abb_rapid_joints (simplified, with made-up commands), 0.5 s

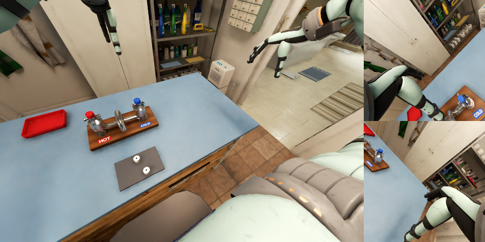R joints -35 88 82 116 135 -110 55, 321 -463 327, 0 0 -100, 100 0 0, 81, tips 13 -10 103, 18 89 104, 3 90 105. L joints 113 18 -50 64 104 -128 107, 551 -78 361, 0 0 -100, -100 0 0, 81, tips 13 10 103, 18 -89 104, 3 -89 105. Torso joints 241. Base. Camera 129 -46 500, 52 -35 -78, -50 -87 6
T_ROB_R: MoveAbsJ [-35.3,87.8,82.2,115.9,135.4,-110.2,54.8], v10, fine, tool0;
T_ROB_R: g_MoveTo 80.6;
T_ROB_R: Set_thumb [12.6,-10.3,103.3];
T_ROB_R: Set_index [17.8,89.0,104.3];
T_ROB_R: Set_middle [3.4,89.6,105.3];
T_ROB_L: MoveAbsJ [113.4,18.3,-50.3,64.0,104.1,-127.6,107.1], v10, fine, tool0;
T_ROB_L: g_MoveTo 80.6;
T_ROB_L: Set_thumb [12.7,10.3,103.3];
T_ROB_L: Set_index [17.8,-89.0,104.3];
T_ROB_L: Set_middle [3.4,-89.5,105.3];
Set_torso [240.8];
Set_base [0.0,0.0,0.0];

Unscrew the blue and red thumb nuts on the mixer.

T_ROB_R: MoveAbsJ [-35.2,87.4,83.2,116.1,135.8,-110.7,55.0], v40, fine, tool0;
T_ROB_L: MoveAbsJ [116.3,20.4,-55.2,64.7,106.8,-123.8,106.7], v40, fine, tool0;
Set_torso [228.5];
Set_base [-0.1,0.1,0.0];
